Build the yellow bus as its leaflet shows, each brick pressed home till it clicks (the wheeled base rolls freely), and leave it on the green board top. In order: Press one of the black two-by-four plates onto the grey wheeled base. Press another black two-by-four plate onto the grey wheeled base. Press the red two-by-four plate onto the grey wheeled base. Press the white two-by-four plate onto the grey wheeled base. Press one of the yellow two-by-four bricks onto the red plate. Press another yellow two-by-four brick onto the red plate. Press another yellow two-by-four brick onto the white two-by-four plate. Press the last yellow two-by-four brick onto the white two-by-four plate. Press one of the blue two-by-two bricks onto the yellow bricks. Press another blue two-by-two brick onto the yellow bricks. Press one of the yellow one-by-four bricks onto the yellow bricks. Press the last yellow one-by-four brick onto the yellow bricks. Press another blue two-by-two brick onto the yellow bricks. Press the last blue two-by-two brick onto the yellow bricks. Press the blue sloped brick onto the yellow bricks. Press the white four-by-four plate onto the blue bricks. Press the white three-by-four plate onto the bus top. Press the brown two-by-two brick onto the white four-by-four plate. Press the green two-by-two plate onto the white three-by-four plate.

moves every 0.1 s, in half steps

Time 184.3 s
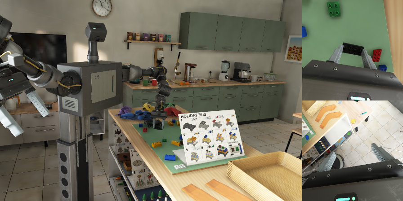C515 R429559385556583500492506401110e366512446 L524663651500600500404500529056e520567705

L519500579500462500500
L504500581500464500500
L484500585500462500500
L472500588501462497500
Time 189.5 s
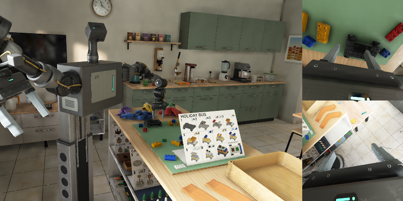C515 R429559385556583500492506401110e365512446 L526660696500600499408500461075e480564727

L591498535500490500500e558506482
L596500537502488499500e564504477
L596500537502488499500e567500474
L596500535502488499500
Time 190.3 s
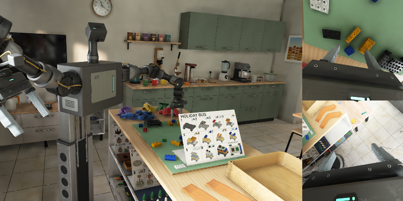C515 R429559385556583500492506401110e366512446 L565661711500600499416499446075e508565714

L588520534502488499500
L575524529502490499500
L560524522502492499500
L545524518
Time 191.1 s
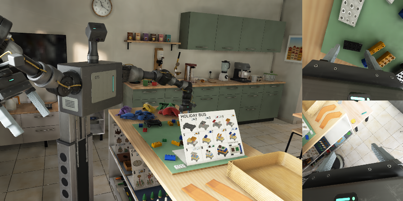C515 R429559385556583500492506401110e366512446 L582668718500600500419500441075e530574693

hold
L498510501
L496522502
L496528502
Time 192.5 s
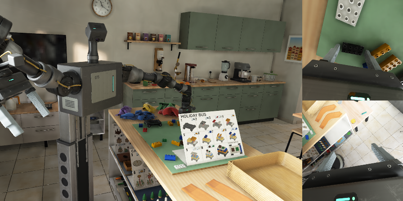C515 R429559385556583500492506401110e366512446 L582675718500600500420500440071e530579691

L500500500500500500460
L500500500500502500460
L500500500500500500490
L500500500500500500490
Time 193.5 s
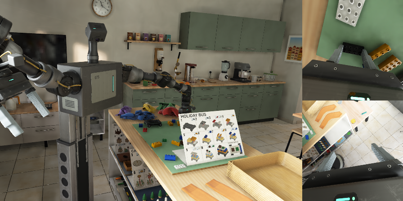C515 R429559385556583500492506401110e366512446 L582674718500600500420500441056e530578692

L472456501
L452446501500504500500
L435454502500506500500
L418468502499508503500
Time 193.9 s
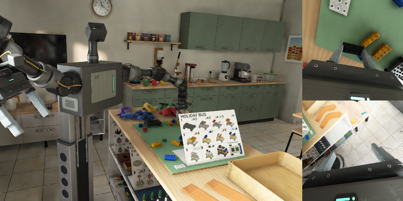C515 R429559385556583500492506401110e366512446 L572665719501600501418501443056e519568706

L405478501499510503500
L399488498498512501500
L395496495498512501500
L394500487498510501500e406498549
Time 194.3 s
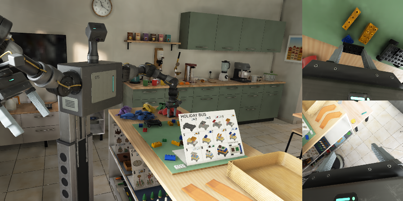C515 R429559385556583500492506401110e366512446 L551662718501600500413501450056e499564720

L399500478498510501500e408502539
L403500467498510501500e414502532
L405502460499510503500e428498524
L404502454501512502500
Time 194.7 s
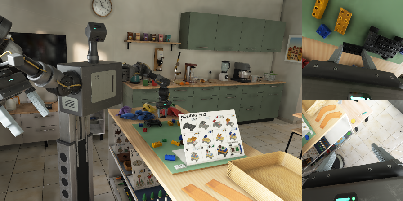C515 R429559385556583500492506401110e365512446 L531663711501600500410501457056e482564727

L409500450500512500500
L419500454498510501500
L433500461498506501500e459502507
L449500472499506503500
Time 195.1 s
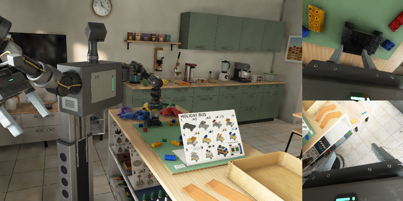C515 R429559385556583500492506401110e365512446 L515662702501600500407501462056e471563729

L465500480
L481502491
hold
hold
hold
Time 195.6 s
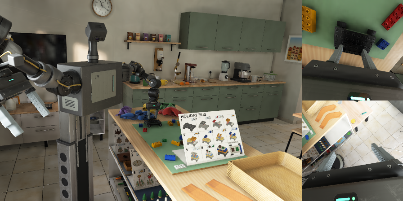C515 R429559385556583500492506401110e365512446 L512663700500600500407500464056e468563730

L500506500
L499512498500502500500
L499514498
L500510500
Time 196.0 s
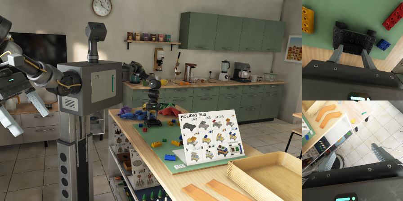C515 R429559385556583500492506401110e365512446 L512665700500600500407500464056e469564730

L500506500
L501502497
L501502497
L502504499
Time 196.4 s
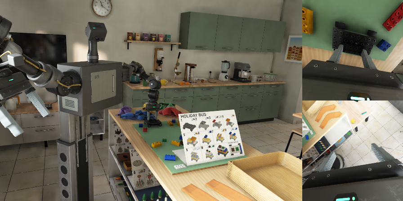C515 R429559385556583500492506401110e365512446 L512665700500600500407500464056e470564730

L500510500
L500516500
L498522501
L501528502
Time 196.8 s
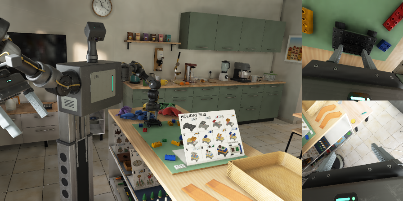C515 R428560384556583500492506401110e365512445 L512666700500600500407501464057e470564730

L503530503
L503528503498500501500
L503520503
L501510502
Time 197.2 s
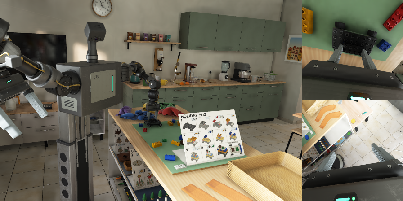C515 R429560384556583500492506401110e365512445 L512666700500600500407501464056e470564730

L501508502500500500500
hold
hold
hold
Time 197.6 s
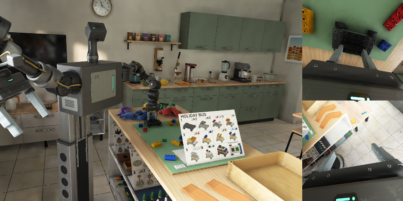C515 R429559385556583500492506401110e365512446 L512666700500600500407501464056e470563730

hold
L503502501
L500498500
L500494500e492506501
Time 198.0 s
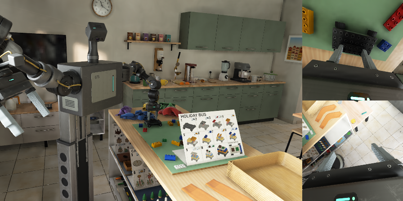C515 R430559385556583500492506401110e365512446 L512665700500600500407500464056e470563730

L500490500e492506501
L499492498e496500502
hold
hold
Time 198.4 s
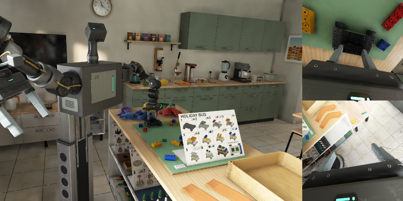C515 R429559385556583500492506401110e366512446 L512664700501600500407501464056e469564730

hold
hold
L502500504
hold
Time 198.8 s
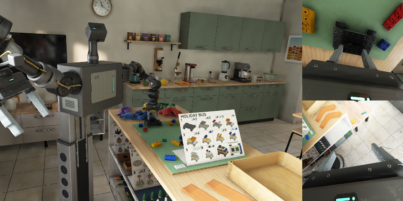C515 R429559385556583500492506401110e366512446 L512664700500600500407500464056e469564730

L503502503
L503506501
L502508499
L501506497
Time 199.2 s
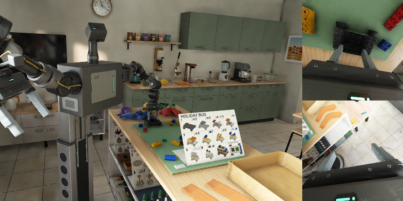C515 R429559385556583500492506401110e366512446 L513665700500600500407500464056e470564730

hold
L499502498
L500510500
L501516502498500501500
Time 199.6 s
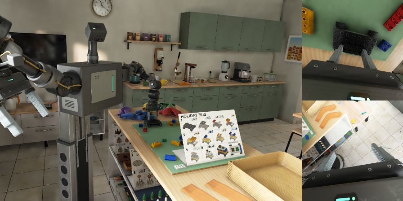C515 R429559385556583500492506401110e366512446 L512666700500600500407500464056e471564730

L503522501
L501528502
L503530503
L503528503
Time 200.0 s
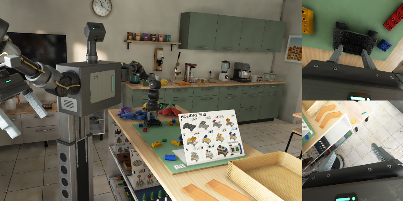C515 R428560384556583501492506401110e366512446 L512666700500600500407500464056e471564729

L503520503
L502510504
hold
L501508502
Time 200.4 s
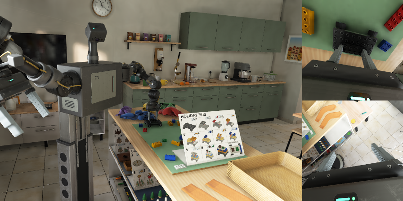C515 R429559385556583500492506401110e366512446 L513666700500600500407500464056e470564730

hold
hold
hold
L500504500
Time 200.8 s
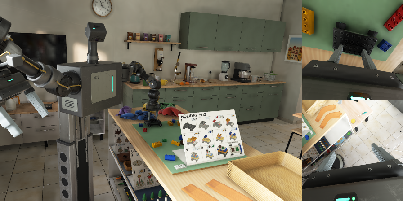C515 R429559385556583500492506401110e366512446 L513666700500600500407500464056e471564729

L500498500
L500494500
L500490500
hold
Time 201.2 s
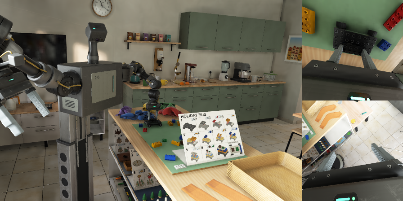C515 R429559385556583500492506401110e366512446 L513665700500600500407500464056e470563730

hold
hold
hold
L498504501
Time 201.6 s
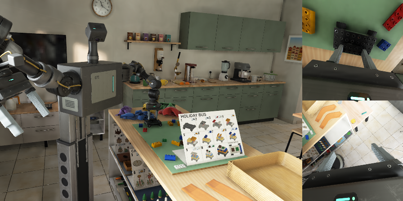C515 R429559385556583500492506401110e366512446 L513664700500600500407500464056e470563730

L498506501e497510499
L497506499e496506502
L499504498e502502499
L499504498e504502498
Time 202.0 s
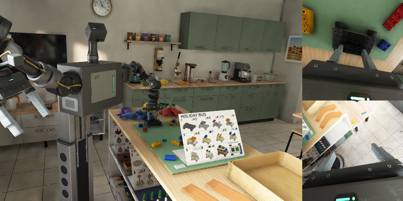C515 R429559385556583500492506401110e366512446 L512665700500600500407500464056e470564730

L502504499
L503510501
L501516502
L498522501
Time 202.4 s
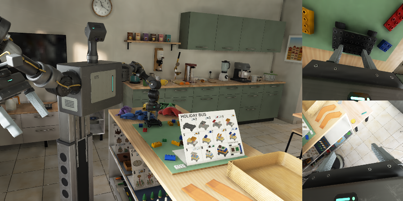C515 R429559385556583500492506401110e365512446 L512666700501600500407501464056e470564730

L501528502
L503530503
L503528503
L502520504
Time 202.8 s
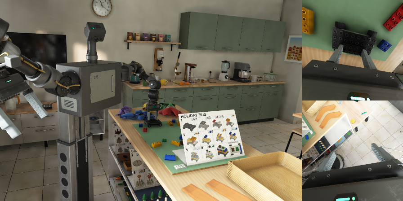C515 R428560384556583501492506401110e365512446 L512666700500600500407501464056e470564730

L501512502
L501510502500500500500
hold
hold
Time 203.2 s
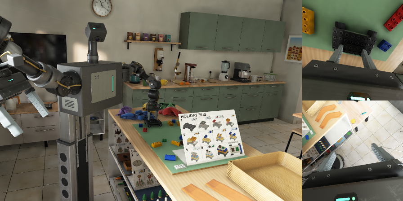C515 R429559385556583500492506401110e365512446 L512666700501600500407501464056e470564730

hold
hold
L501504502
L501498502
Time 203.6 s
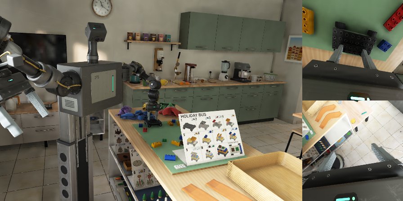C515 R429559385556583500492506401110e365512446 L512666700500600500407501464056e470564730

L500494500
L500490500
hold
hold
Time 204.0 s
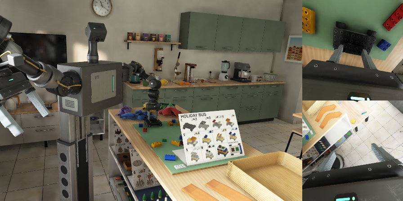C515 R429559385556583500492506401110e366512446 L512664700501600500407501464056e469563730

hold
hold
hold
hold
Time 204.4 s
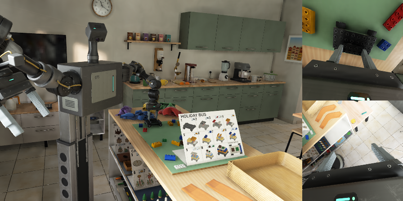C515 R429559385556583500492506401110e366512446 L512664700500600500407500464056e469563730

L500504500
L501506502
L503506501
L502504499
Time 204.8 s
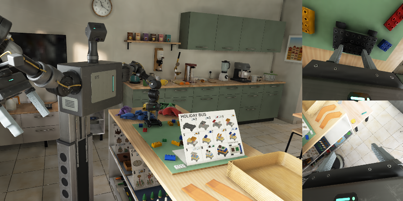C515 R429559385556583500492506401110e366512446 L513665700500600500407501464056e470563730

L501504497
L500504500
L500510500
L501516502498500501500
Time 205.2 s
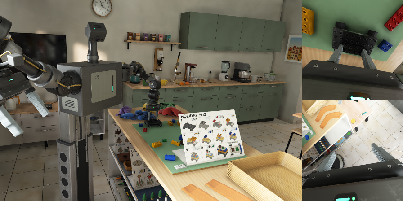C515 R429559385556583500492506401110e366512446 L513666700501600500407501464056e471564730

L501522502
L501526502e506514498
L502526504
L502520504
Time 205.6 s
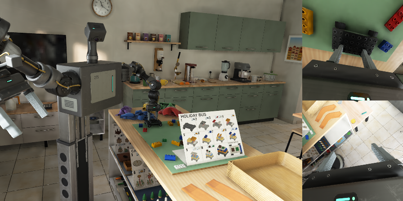C515 R429560385556583500492506401110e366512446 L513667700500600500407500464056e471565729

L501512502
L501504502500500500500
L501502502
hold
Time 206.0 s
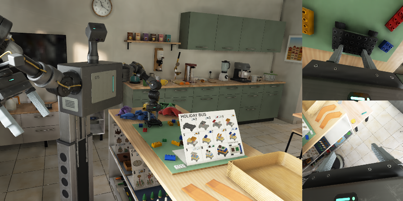C515 R429559385556583500492506401110e366512446 L513667700500600500407500464056e471564729

hold
hold
hold
hold
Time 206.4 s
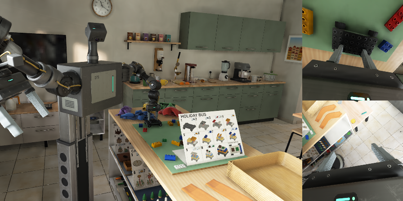C515 R429559385556583500492506401110e366512446 L513667700500600500407500464056e470564729

hold
hold
hold
L500502500500500500510
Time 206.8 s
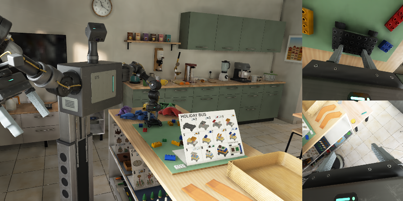C515 R429559385556583500492506401110e366512446 L513667700500600500407500464056e470564730

L501502502500500500508
hold
hold
hold
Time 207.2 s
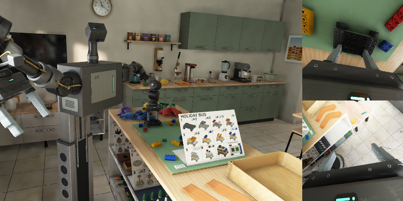C515 R429559385556583500492506401110e366512446 L513667700500600500407500464064e471564730

hold
hold
hold
L500490500
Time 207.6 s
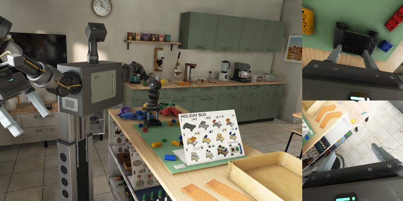C515 R429559385556583500492506401110e366512446 L513666700500600500407500464064e471564730

L500478500
L498474494500496500500
L493478488500488500500
L491484480500480500500
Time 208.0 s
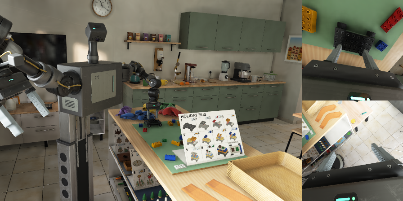C515 R429559385556583500492506401110e366512446 L512662698500600500409500459064e469563730

L489488474500474500511
L487494464500468500500
L483498460500462500500e512508497
L481500456500460500500
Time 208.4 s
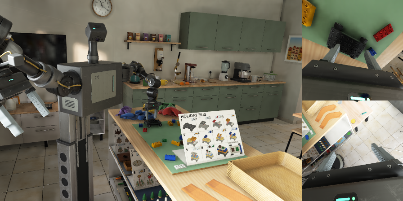C515 R429559385556583500492506401110e366512446 L509661692500600500419500442075e471563730

L482500458500460500500
L482500458500458500500
L481500456498458501500
L481500456498458501500
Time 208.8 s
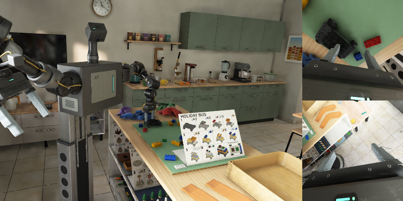C515 R429559385556583500492506401110e366512446 L506661683501600500439500421075e476563729

L483502455500458500500
L484508457500458500500
L482514458500458500500
L483522460500458500500
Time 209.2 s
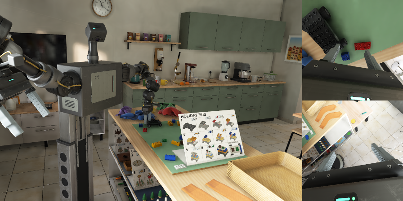C515 R429559385556583500492506401110e366512446 L502663674501600500468501405075e485564726

L483528460500460500500
L485532465498466501500
L487532471498470501500
L491528480500476500500
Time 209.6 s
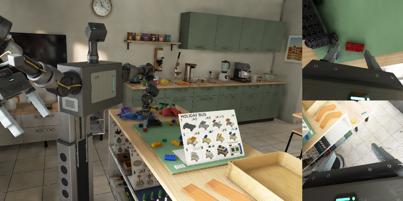C515 R429559385556583500492506401110e366512446 L499669667500600500492500400075e498566720

L494520485500484500500
L496510491500492500500
hold
hold
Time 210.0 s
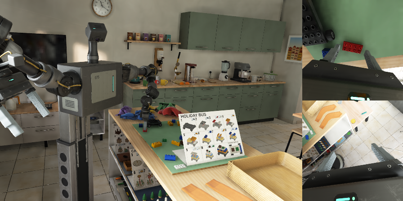C515 R429559385556583500492506401110e366512446 L498671665500600500497500400075e503567718

hold
L498508501
L498516501
L498520501
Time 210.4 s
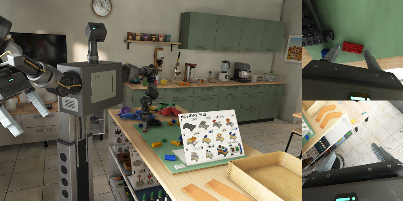C515 R429559385556583500492506401110e366512446 L498673665500600500497500400075e503568717

L500520500
L500516500
L500510500
hold
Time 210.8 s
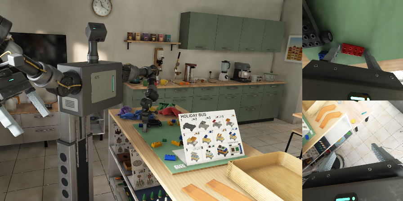C515 R429559385556583500492506401110e366512446 L498676665500600500497500400075e505569716

hold
L500500500
L500500500500500500460
L500500500500500500460
L500500500500500500460
L500500500500500500460
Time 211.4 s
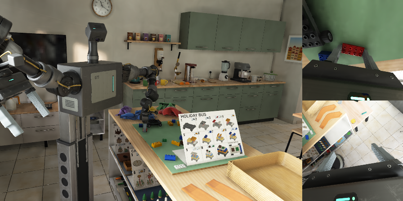C515 R429559385556583500492506401110e366512446 L498676665500600500497500400063e505569716

L500500500500500500490
L500500500500500500490
L500500500500500500490
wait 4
L501472508500496500500
L503444523500490500500
L506436539500482500500
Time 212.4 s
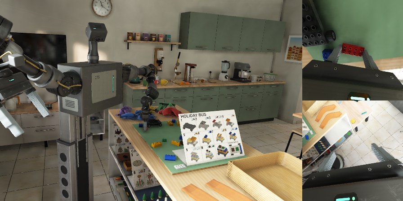C515 R430559385555583500492506401110e366512446 L498671667500600500500500400063e500566720

L508446553500476500500e408466544
L512464569500470500500e404466539
L515480581500468500500e403470533
L513496577500470500500e416482523
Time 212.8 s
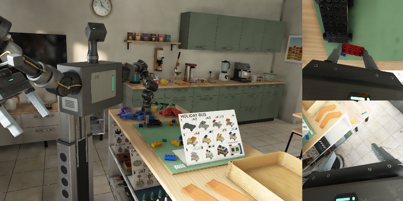C515 R429559385556583500492506401110e366512446 L500662680500600500519500402063e480560728

L510504565500474500500e443490514
L509508551502480499500e462496508
L507508536502484499500
L504506520
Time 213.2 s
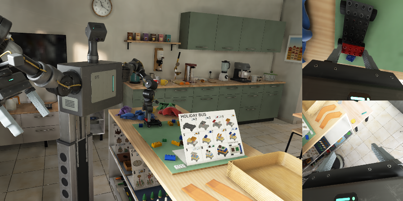C515 R429559385556583500492506401110e365512446 L502664691500600500534500406063e471559729

hold
hold
hold
L497500499
L497502497
